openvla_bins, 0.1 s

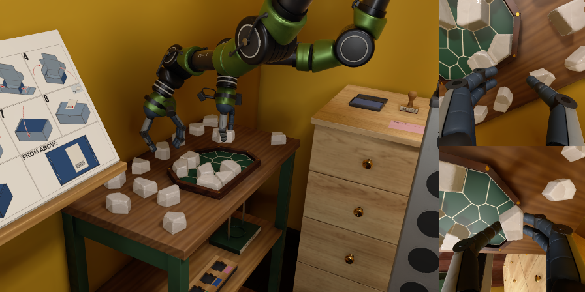R 18 -41 1436, -1 83 56, 18 -55 82, 31, tips 0 -24 145, 12 25 147, -12 24 147. L -154 -5 1343, 7 93 35, -92 20 -33, 49, tips 0 33 145, 12 -32 147, -12 -33 147. Base. Camera 641, 4 -91 -42

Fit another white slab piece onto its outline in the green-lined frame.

128 131 130 129 128 128 33 128 128 128 128 128 128 128 128 128 128 128 128 128 128 128 99 128 128 128 128 128 128 128 128 128 128 128 128
